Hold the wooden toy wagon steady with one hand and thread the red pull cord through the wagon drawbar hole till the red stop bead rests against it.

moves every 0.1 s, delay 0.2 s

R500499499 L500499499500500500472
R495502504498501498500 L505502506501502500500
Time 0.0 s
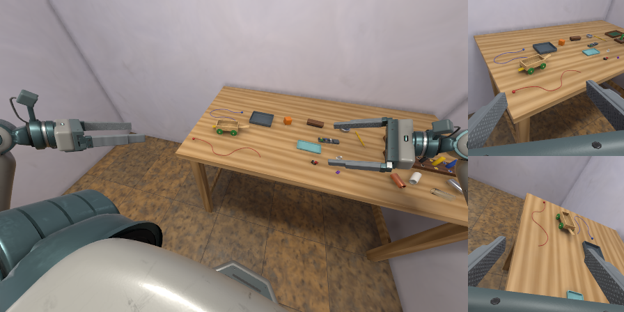C549 R581592342422542546535469588128e644608239 L424586350571543556569478431128e362615251

R486506512495504496500 L513506517501505501500
R475512521491506492500 L523511530502510502500
R466517530488509490500 L532515542503513503500
R461520535486510487500 L537519549503515503500
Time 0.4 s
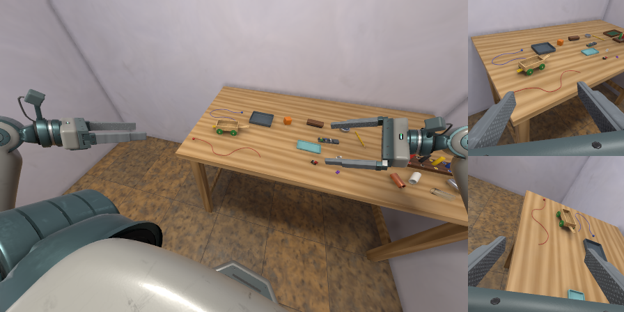C549 R578594344424546546536471589128e644607241 L426587353572543554567478429100e362615254

R458521536485511486500 L539520552503516503500
R458522536485511486500 L540521552503516504500e494475564
R459523536485512486460 L541521552504516504500e496471565
R460524535485512486460 L542521552504516504500
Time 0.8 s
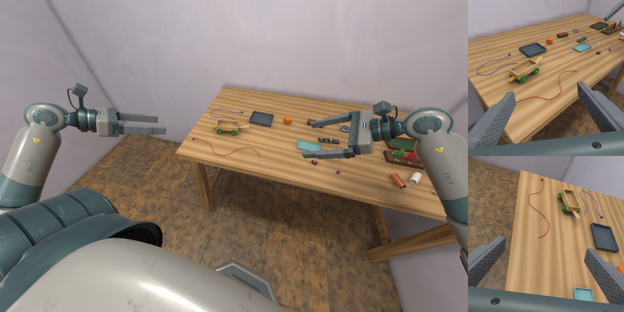C549 R566601355436562545542480588128e639602255 L438593368579544542554482418100e360611270

R460525534484512486460 L542522552504516504500
R463524531486511487473 L538520547504515503500
R469521526488509488500 L532518541504513503500
R474519521490508490500 L528515534503511503500e512473550
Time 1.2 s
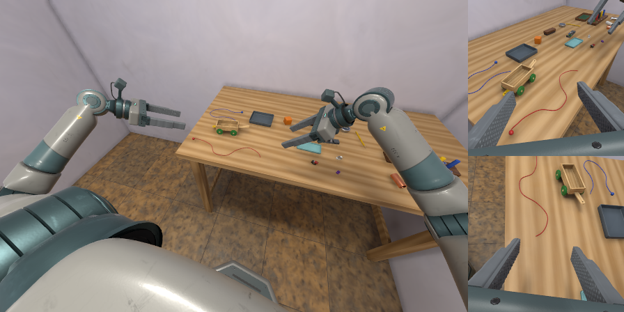C549 R553609367451578539551489585068e629595274 L452600385584546528538487408100e359601292

R477517519491507491500 L525513530503509503500e516480546
R478518518491507492500 L524513529503509502500e522492543
R478519518491506492500 L524513529503509502500e532510542
R478520517491507492500 L525513529503509502500e544525543
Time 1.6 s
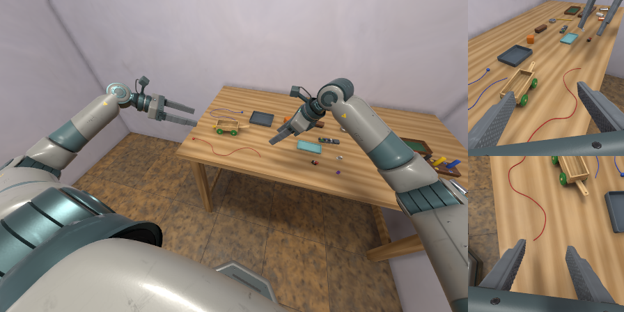C549 R544616374464587532557494582065e616590288 L462606396586548518525491404100e363593309

R477525518490507490500 L531515532503511502500e555529547
R475530520488509489500 L536518536503512503500e564525552
R475538520487510488500 L542522539503514503500
R476545518486511487500 L547524541503515504500
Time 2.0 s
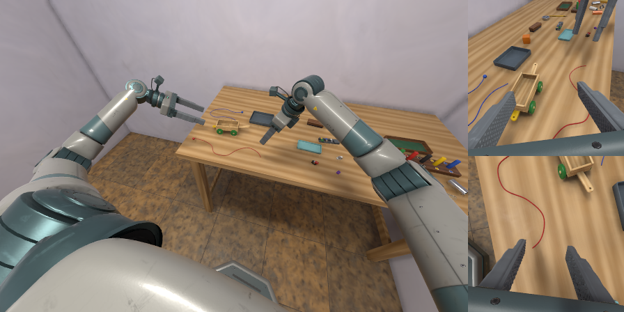C549 R537623381474594524563497578065e604586297 L469611406587549510514494401100e375598322

R482545513487510488500 L551527538504516504500
R489539507490508490500 L553528534504517504500
R496526502493505493500 L550527525504515504500
R500514499 L543522514503512503500
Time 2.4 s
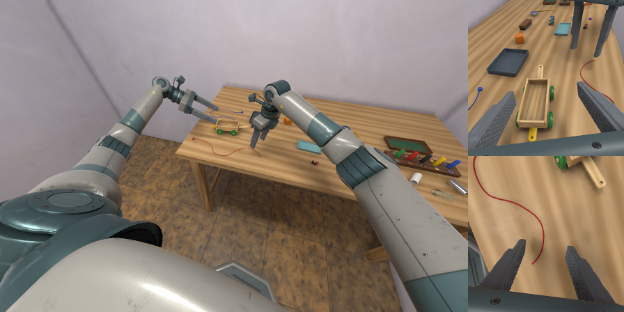C549 R529637386489599511571501571065e583582305 L484620419586551496497497400100e398602339

R501505498499501498500 L530515505503508503500
L516508501
L506503499
hold
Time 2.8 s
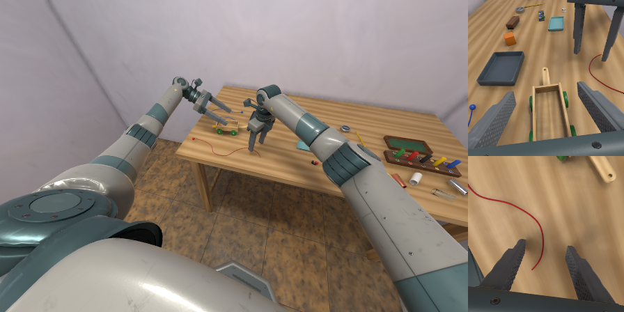C549 R529643387494600506573500568065e574581307 L496627424583554486484500401100e418599350

R500499499
hold
hold
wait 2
R500498497 L500497497
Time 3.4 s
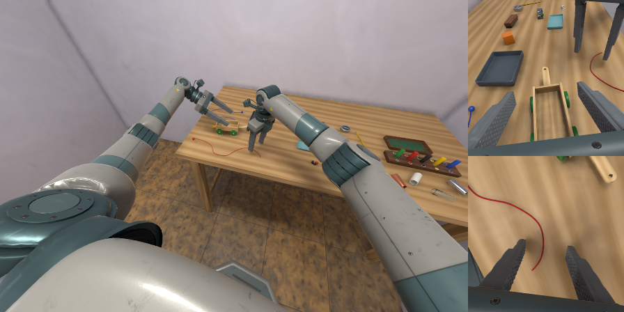C549 R529643387494600506573500568065e574581308 L497628424583555486483500401100e420599351

hold
hold
R501498498
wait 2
R501503496500500500467 L504503498500499500488
R501507493 L507509497
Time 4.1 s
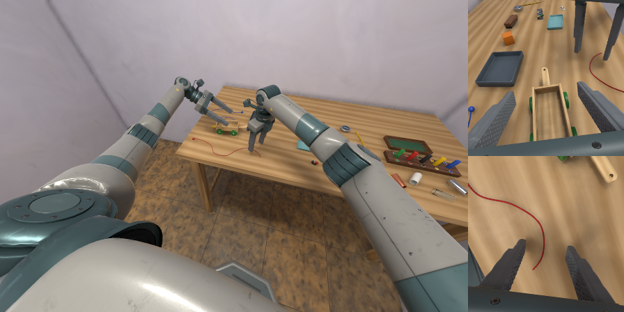C549 R529643386494600506573500568065e575581308 L497628424583555486483500401100e420599351

R502512493 L510516496
R501513494 L510521496499499500500
R501510496 L507521496
L504517497
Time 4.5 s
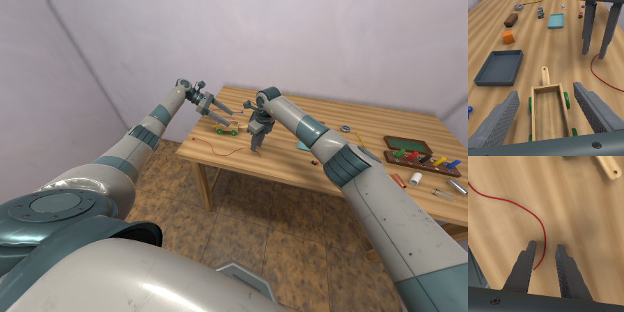C549 R529644385494600506573500568032e576583307 L499630424583554487484500401088e420601350

hold
L501504498
L501501498
L501500498500500500462
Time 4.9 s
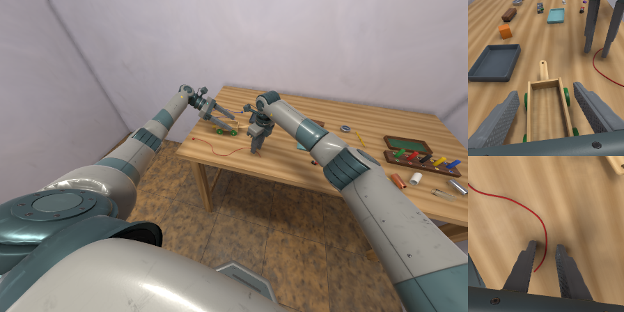C549 R529647385494600506573500568032e576584306 L501636423583554487484499401088e422603349

hold
hold
hold
R500499498
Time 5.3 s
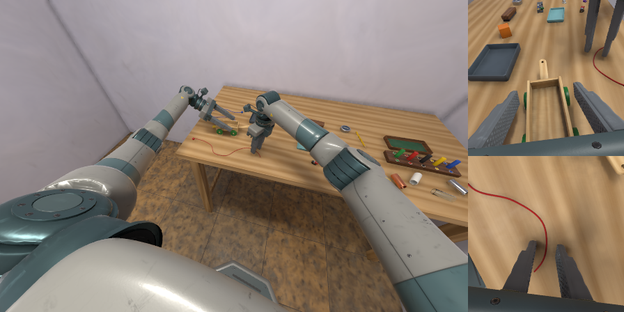C549 R529647385494600506573500568032e576584306 L501637423583554487485499401088e422603349

hold
hold
hold
R501500499
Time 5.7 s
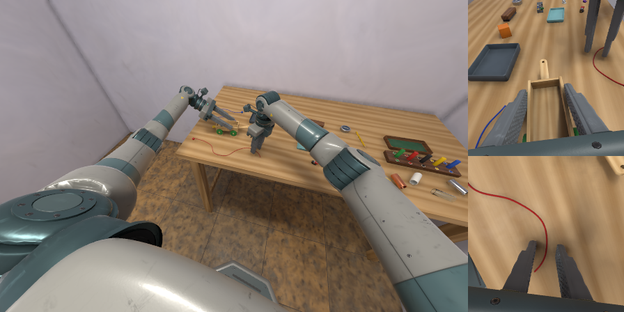C549 R529647385494600506573500568032e576584306 L501637423583554487484499401059e422603349

R501502499
R500504499
R500505498
R500506498
R501506498e494506500
R501499498e496499502
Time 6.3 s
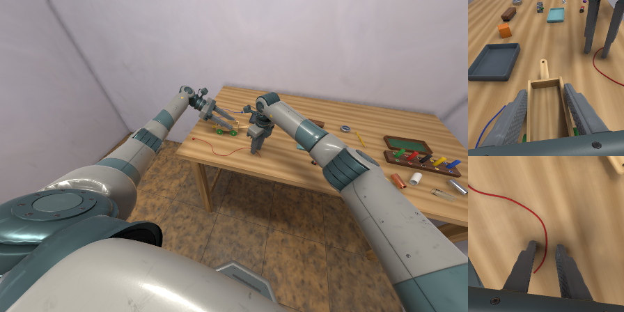C549 R529649385494600506573500568032e576585306 L501637423583554486484499401059e422603349

hold
hold
hold
hold
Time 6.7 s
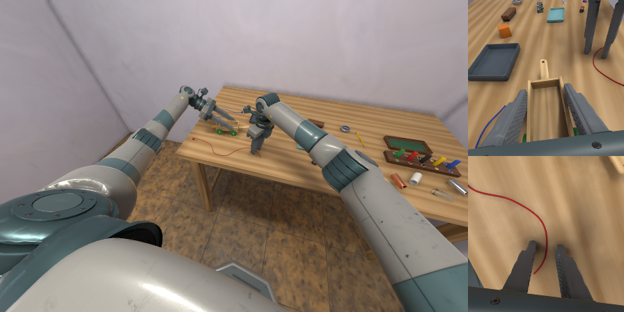C549 R529649385494600506573500568032e576585306 L501637423583554486485499401059e422603350

hold
R500499498500500500468
hold
R500499499
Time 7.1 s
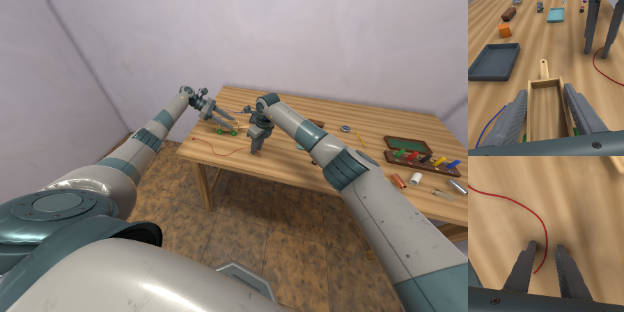C549 R529649385494600506573500568032e576585306 L501637423583554486484499401059e422603349

hold
R500498499
R500494500503498502500
R499487501507496504500
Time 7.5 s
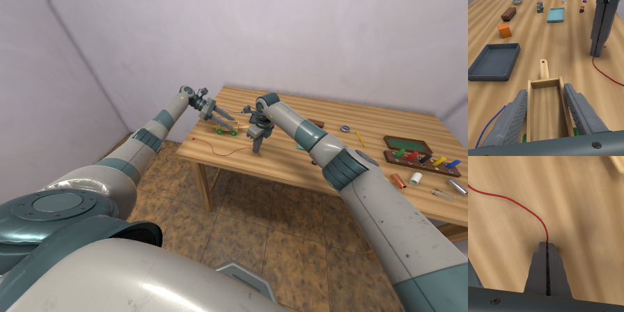C549 R529649385494600506573500568001e576585306 L501637423583554487485499401059e422603349

R498480504512493506500
R496474506516492508500
R494470510518491510500
R493469513519490510500
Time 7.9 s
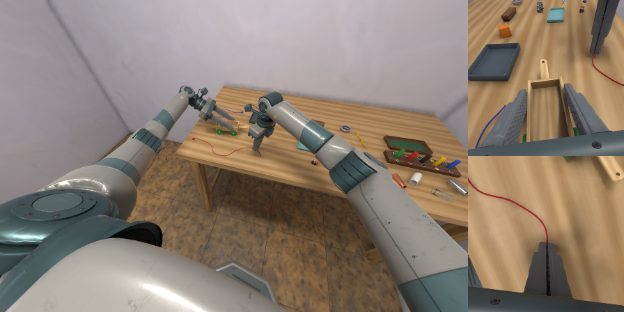C549 R528645386490598514570497572001e580586305 L501637423583554486484499401059e422603349

R492470517519490510500
R490472520519490510500
R488474523519490511500
R488476525520490511500
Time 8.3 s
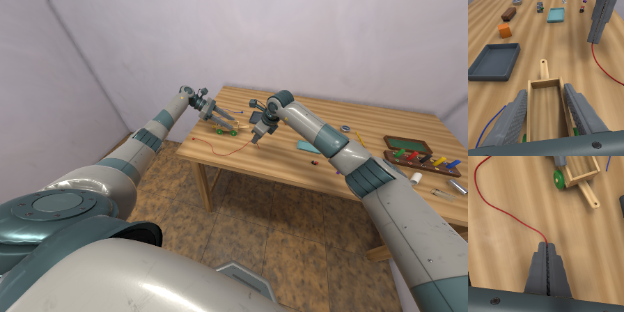C549 R526636391477592532563489577001e590588302 L501637423583554487485499401059e422603349

R487479527520489511500
R487482528520490511500
R486485529520490511500
R486487529520490511500
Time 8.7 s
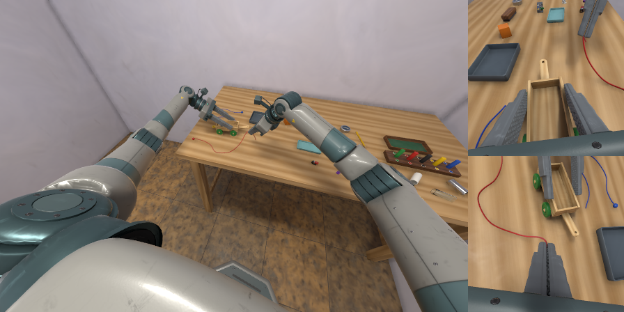C549 R522629399463580547555479581001e594591299 L501637423583554487485499401059e422603350

R485490529520490510500
R486491530520490510500
R486494529520490511500
R487496529520491511500
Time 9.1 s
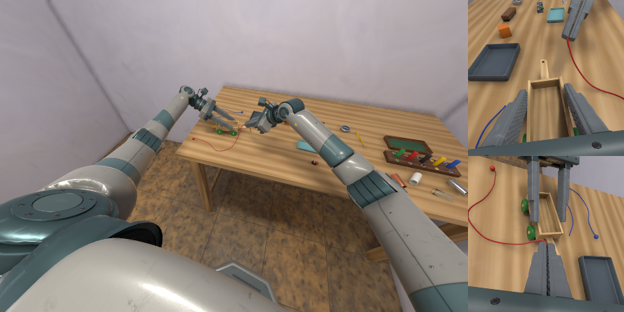C549 R517625409448564557549467581001e593596297 L501637423583554487485499401059e422603350

R489498524518492510500
R492500519515494507500
R495500511
R498499505506499502500
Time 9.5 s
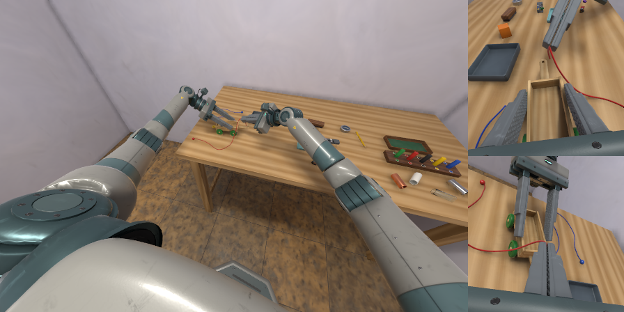C549 R513625418436546562544457578001e587601297 L501637423583554486485499401059e422603349

hold
R500498499501500501500
hold
hold
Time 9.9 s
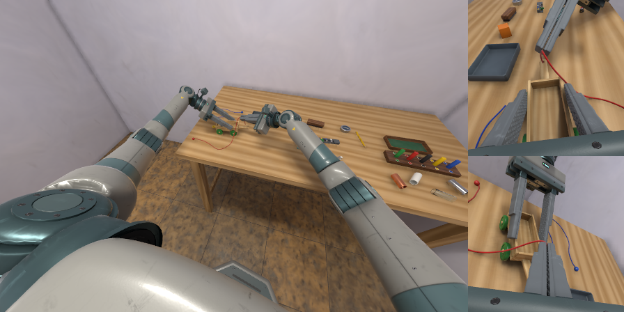C549 R512625421434540563544452576001e584603297 L501637423583554487485499401059e422603349

hold
hold
R505502497
R510505496
R510505496
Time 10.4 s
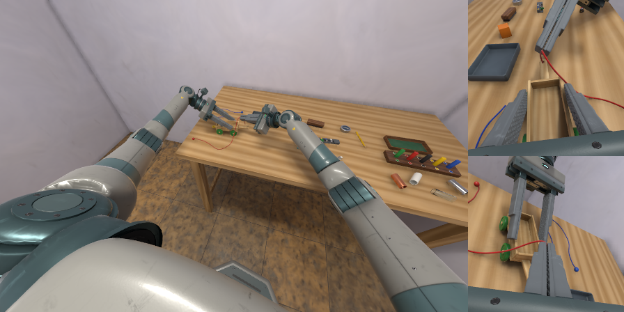C549 R512625421433540563544453576001e584603297 L501637423583554487485499401059e422603349

hold
hold
hold
hold
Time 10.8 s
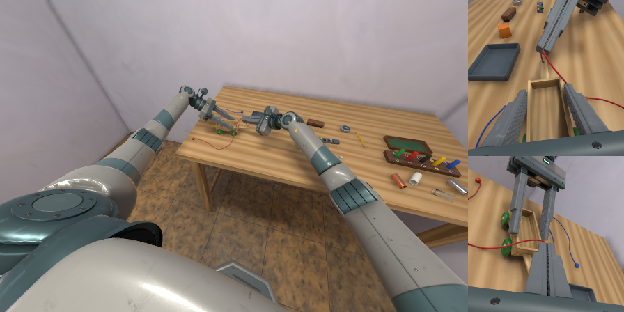C549 R514627420433540563544453576001e585604296 L501637423583554486484499401059e422603349

hold
R502499499
R503499499
R503500499
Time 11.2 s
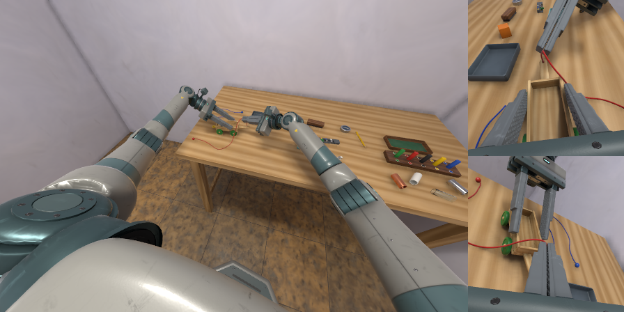C549 R515627420433540563544453576001e585605296 L501637423583554486484499401059e422603349

R504500498
R504501498
R505502498
R504502498
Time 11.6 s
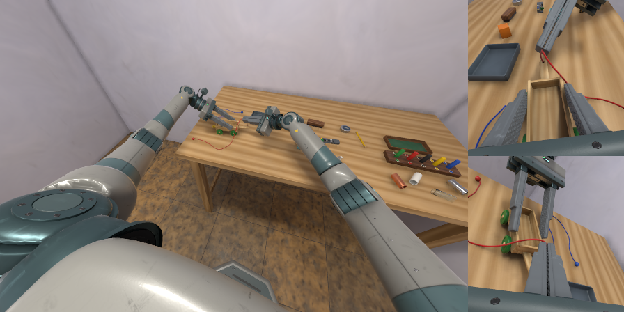C549 R515627420433540563544453576001e585605296 L501637423583554486484499401059e422603349

R504502497
R504502497
R503502498
hold
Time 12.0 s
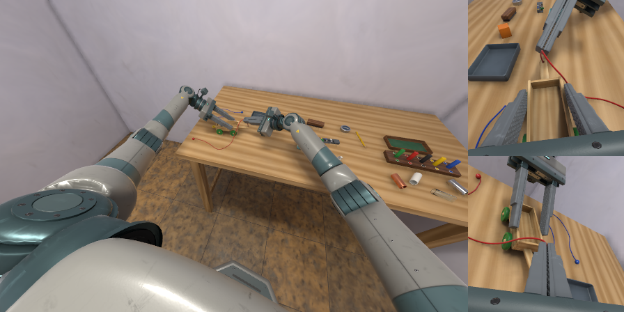C549 R517628420433540563544453576001e585605295 L501637423583554487484499401059e422603349

hold
R500499498
hold
hold
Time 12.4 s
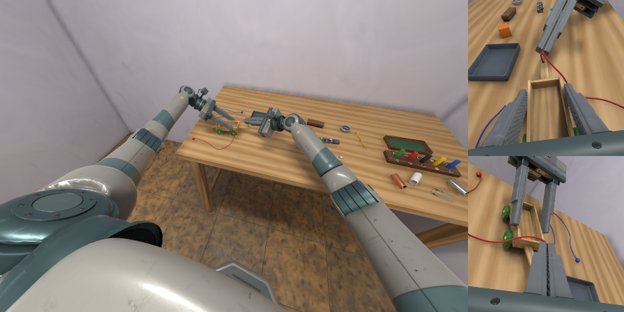C549 R517629420433540563544453576001e585605295 L501637423583554487485499401059e422603349

hold
R499501498
R499504497
R499507496501500502500
R501509496502500505500
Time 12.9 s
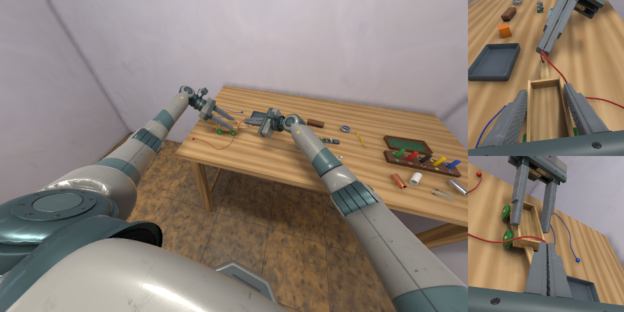C549 R517629420433540563544453576001e585606295 L501637423583554487485499401059e422603349

R504509497500500510500
R506508498498500514500
R505505498498500513500
hold
